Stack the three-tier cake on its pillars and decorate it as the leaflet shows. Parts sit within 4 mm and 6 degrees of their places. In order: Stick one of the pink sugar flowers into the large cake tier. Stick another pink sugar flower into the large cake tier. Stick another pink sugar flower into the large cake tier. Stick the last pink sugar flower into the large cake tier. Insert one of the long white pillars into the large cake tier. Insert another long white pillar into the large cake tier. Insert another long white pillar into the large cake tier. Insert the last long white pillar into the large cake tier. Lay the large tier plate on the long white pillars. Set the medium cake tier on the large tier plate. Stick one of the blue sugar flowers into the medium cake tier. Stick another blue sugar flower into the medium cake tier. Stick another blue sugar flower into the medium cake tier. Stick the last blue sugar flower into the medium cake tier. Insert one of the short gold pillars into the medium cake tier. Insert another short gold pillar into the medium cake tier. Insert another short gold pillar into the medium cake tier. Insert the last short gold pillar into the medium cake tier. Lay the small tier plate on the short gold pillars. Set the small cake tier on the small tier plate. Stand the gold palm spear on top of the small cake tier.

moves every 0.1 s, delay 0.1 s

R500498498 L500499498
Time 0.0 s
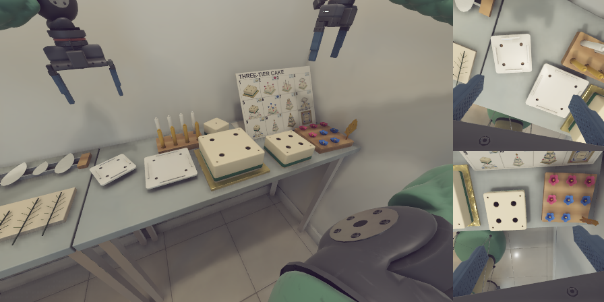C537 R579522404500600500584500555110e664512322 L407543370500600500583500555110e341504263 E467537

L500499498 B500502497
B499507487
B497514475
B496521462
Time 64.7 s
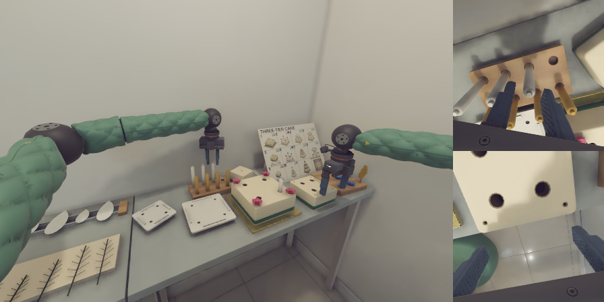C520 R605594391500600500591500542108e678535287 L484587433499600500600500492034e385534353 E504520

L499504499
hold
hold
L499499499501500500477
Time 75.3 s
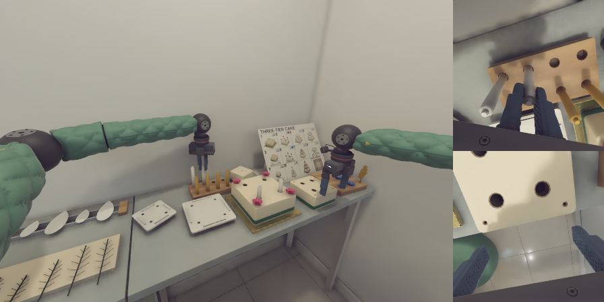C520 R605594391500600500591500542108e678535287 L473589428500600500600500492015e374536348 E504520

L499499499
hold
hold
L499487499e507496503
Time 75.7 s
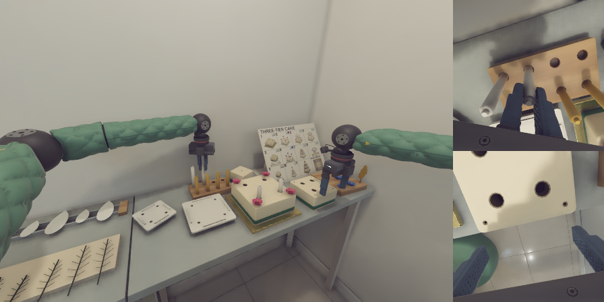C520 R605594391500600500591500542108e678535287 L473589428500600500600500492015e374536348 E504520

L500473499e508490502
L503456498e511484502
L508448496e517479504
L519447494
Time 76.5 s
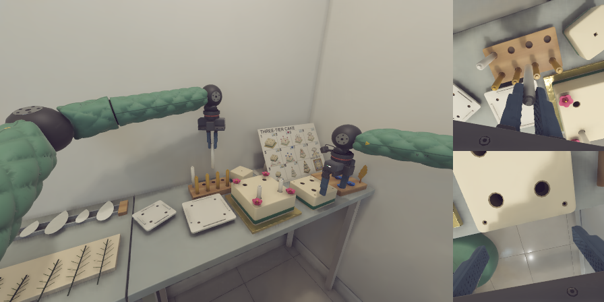C520 R605594391500600500591500542108e678535287 L490558424499600500600501492015e388520350 E504520

L552483486e543491513
L553491486e546495514
L555496486e548497514
L556503486e548502514
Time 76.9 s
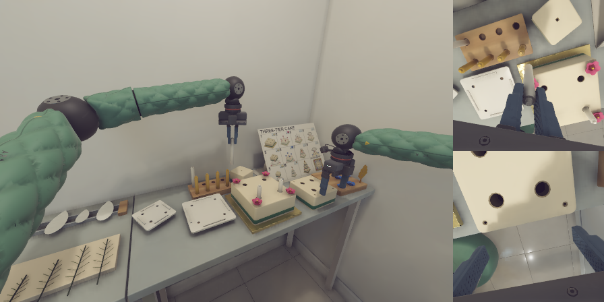C520 R605593391500600500591500542108e677535287 L512554419499600500600501492015e404515355 E504520

L554507486e547505513
L548512488e543507511
L539514490
L525515493
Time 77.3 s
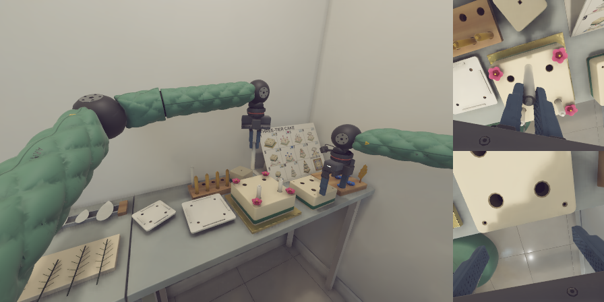C520 R604594391500600500591500542108e677534287 L533559414499600500600501492015e419515358 E504520

L512513495
L504508497
hold
L499499499
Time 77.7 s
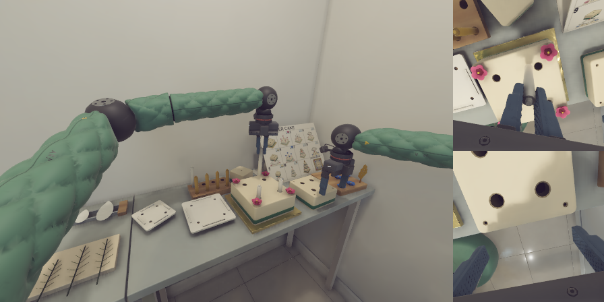C520 R604593391500600500591500542108e677534287 L537563413500600500600500492015e422518359 E504520

hold
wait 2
L498498499
hold
hold
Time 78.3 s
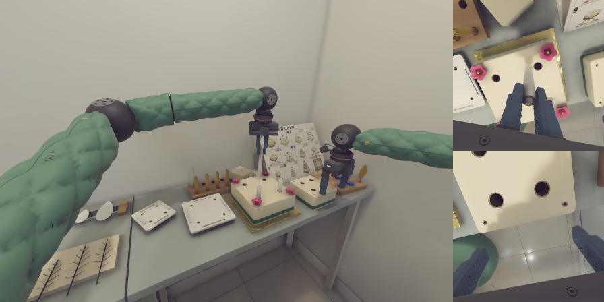C520 R604593391500600500591500542108e677534287 L536563413500600500600500492015e422518359 E504520

hold
L507503498
L514508498
L514511497
L508510498
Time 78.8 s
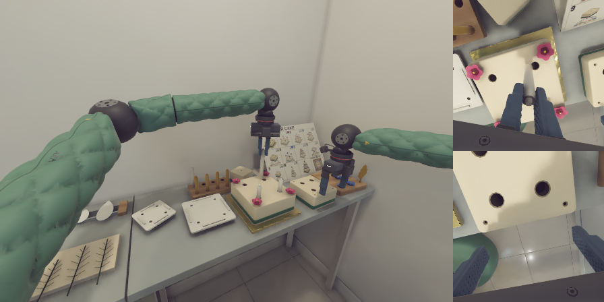C520 R605593391500600500591500542108e677534287 L539565413500600500600500492015e425519360 E504520

L502510498e510508504
L499511499e507508503
L499516499
L499522499
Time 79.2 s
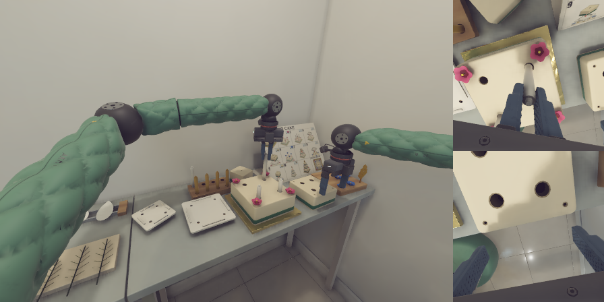C520 R604593391500600500591500542108e677534287 L542570413500600500600500492015e426521361 E504520

L499527499
L499527499
L499524499e505516505
L499516499e507511504
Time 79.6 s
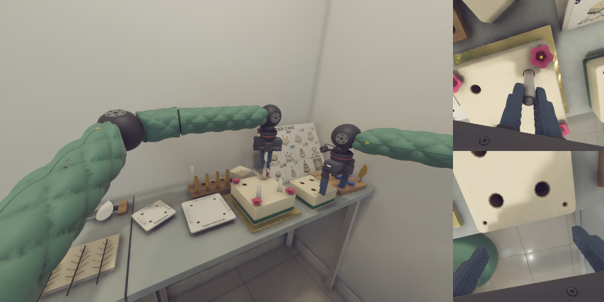C520 R604593391500600500591500542108e677534287 L542582413500600500600500492015e425527363 E504520

L499509498
L499506498
L499502499
hold
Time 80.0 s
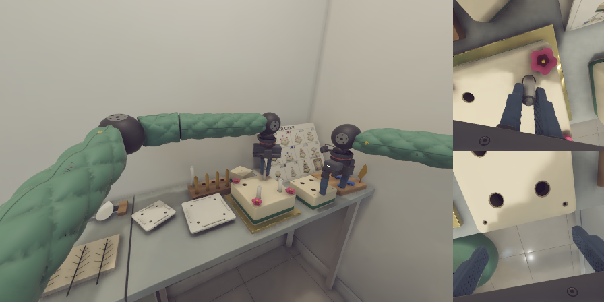C520 R604593391500600500591500542108e677534287 L542587413500600500600500492015e425528363 E504520

L499499499
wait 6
L499500499500500500519
hold
hold
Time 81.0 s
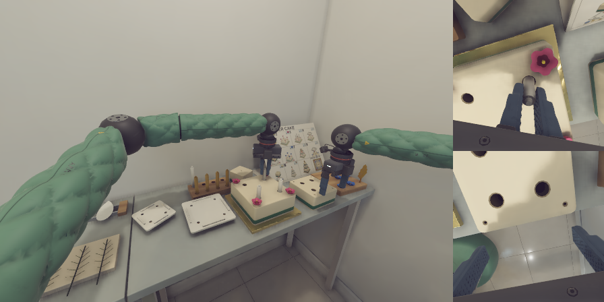C520 R604593391500600500591500542108e677534287 L542587413500600500600500492016e425528363 E504520

hold
hold
hold
hold
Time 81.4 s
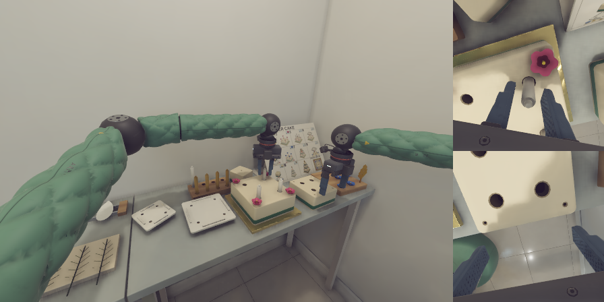C520 R604593391500600500591500542108e677534287 L542587413500600500600500492034e425529363 E504520

hold
L499498499
hold
hold
hold
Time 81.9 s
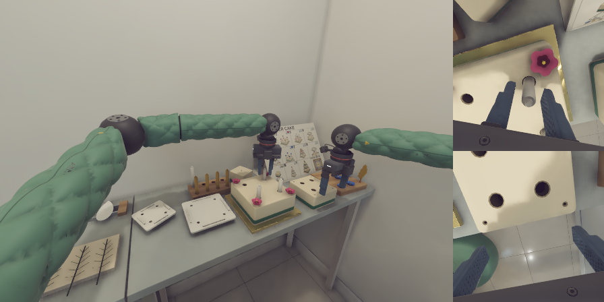C520 R604593391500600500591500542108e677534287 L542587413500600500600500492034e425529363 E504520

L499485499
L499471499
L495455499e505484496
L489449500500501500500e501480494
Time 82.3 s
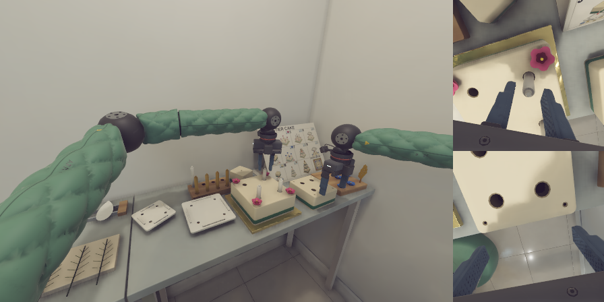C520 R604593391500600500591500542108e677534287 L542580413500600500600500492034e425526362 E504520

L474449502500503500500e489482493
L461460503500505500500e478490494
L448473506500506500500e467498494
L443483507500507500500e463502493
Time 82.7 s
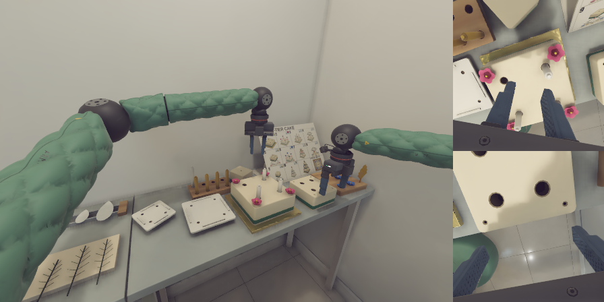C520 R604594391500600500591500542108e677534287 L527561415500600500599500486034e414517358 E504520

L440493507500507500500e460508493
L440498506500507500500e460510492
L441503506500507500500e461514492
L441506506500508500500e462515491
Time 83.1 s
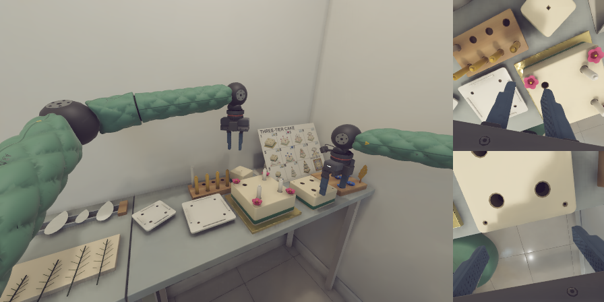C520 R605593391500600500591500542108e677535287 L503560418500600500597500475034e394519353 E504520

L441511506499508500500e463516490
L441515507500507500500e464517489
L443519506500507501500e467518489
L444521506500507501500e469519489
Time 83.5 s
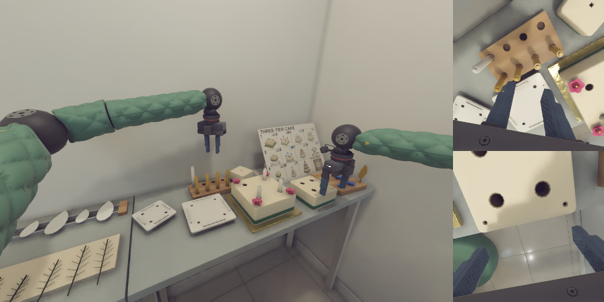C520 R605593391500600500591500542108e678535287 L479566421500600500594500465034e377525347 E504520

L451522505500506500500e473520490
L458522504500505500500e478519492
L473519502500503500500
L484516501
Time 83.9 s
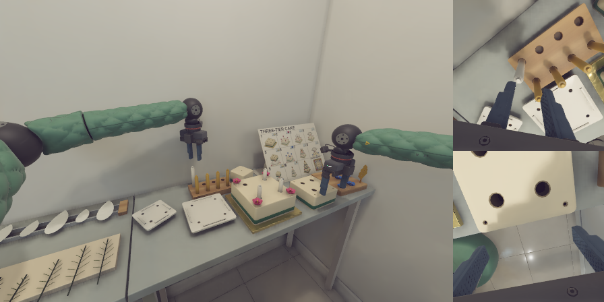C520 R605593391500600500591500542108e678535287 L463575423500600500591500458034e366531341 E504520

L493510500
hold
hold
hold
hold
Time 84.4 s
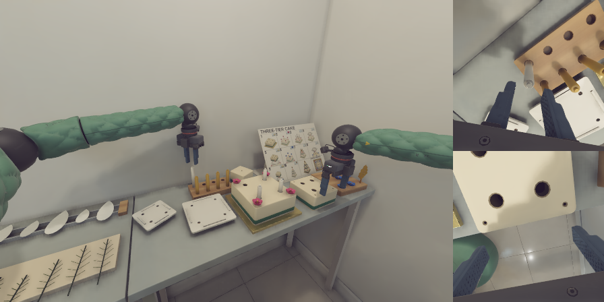C520 R605594391500600500591500542108e678535287 L461578423500600500591500458034e365533341 E504520

L499506498
L499513498500501500500
L499520499
L499522499
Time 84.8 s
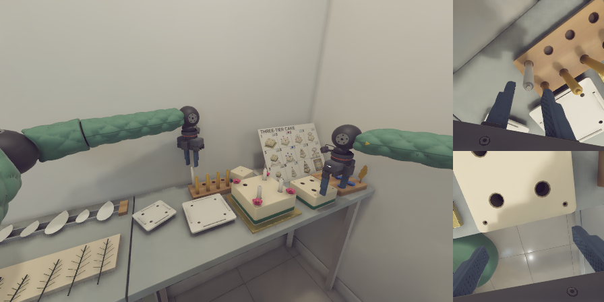C520 R605594391500600500591500542108e678535287 L461583423500600500590500457034e364535341 E504520

L499519499e503509504
L499512499
hold
hold
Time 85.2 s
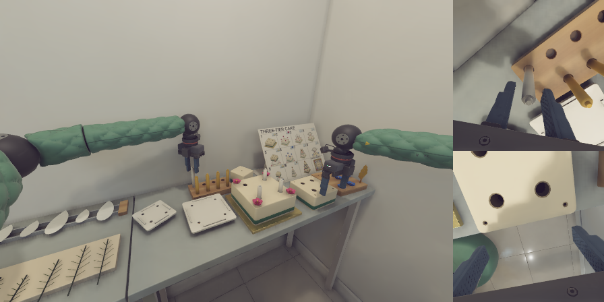C520 R605594391500600500591500542108e678535287 L461589423499600500590500457034e364537342 E504520

L499499499500500500477
hold
L499499499
hold
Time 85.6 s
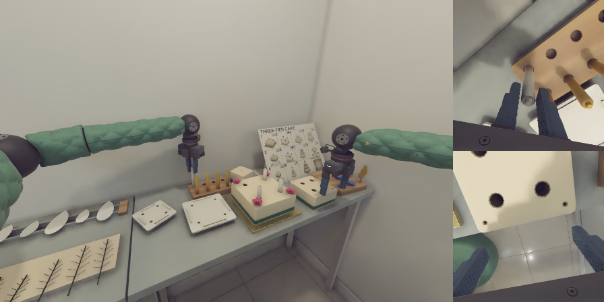C520 R605594391500600500591500542108e678535287 L461589423499600500590500457015e364537342 E504520

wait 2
L499498499500500499495
hold
L499499499
hold
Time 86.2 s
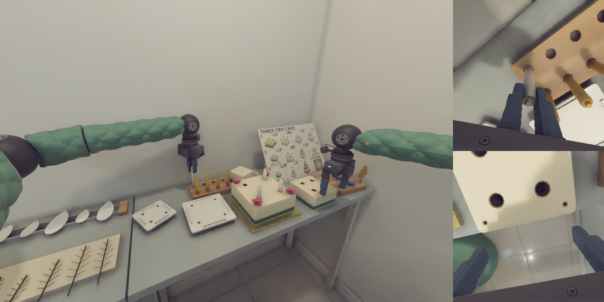C520 R605594391500600500591500542108e678535287 L461589423500600500590500457015e364538341 E504520

hold
L499488499
L499475499
L501461498
L505453497e513481504
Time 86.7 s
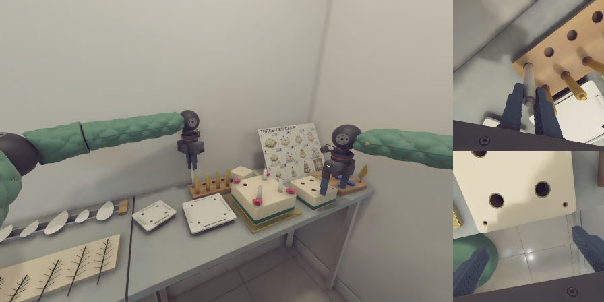C520 R605594391500600500591500542108e678535287 L461583423500600500590500457015e364536341 E504520

L513451495e518478506
L521453492e522480509
L531460488e527483512
L538468486e530484513
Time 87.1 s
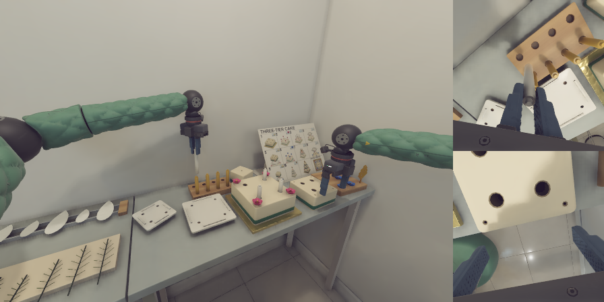C520 R605594391500600500591500542108e678535287 L470562420500600500590500457015e371525343 E504520

L544476484
L546481483
L547489482500500500500
L549495482e537494516
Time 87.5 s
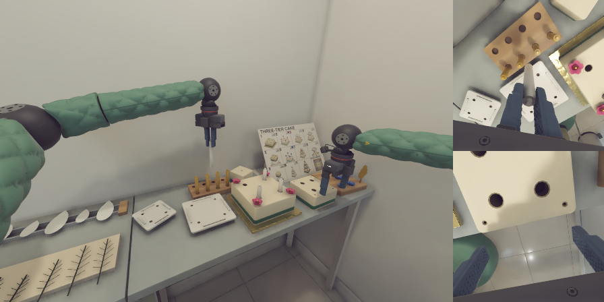C520 R605593391500600500591500542108e678535287 L489554413500600500591500457015e383519348 E504520

L548503482e536497515
L547508482e536500515
L540512484e531506514
L532514487e526507512
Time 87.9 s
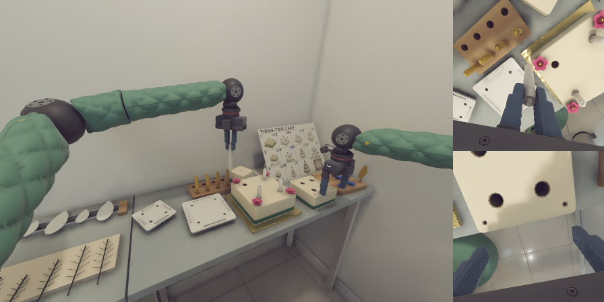C520 R605594391500600500591500542108e677535287 L508557407499600500591501458015e395518352 E504520

L521515491
L510513495
L502508498
L499502499
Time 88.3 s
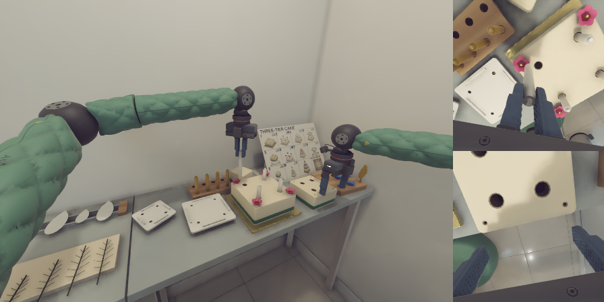C520 R605593391500600500591500542108e677534287 L514563404500600500591500457015e398520354 E504520

hold
hold
hold
L506503495
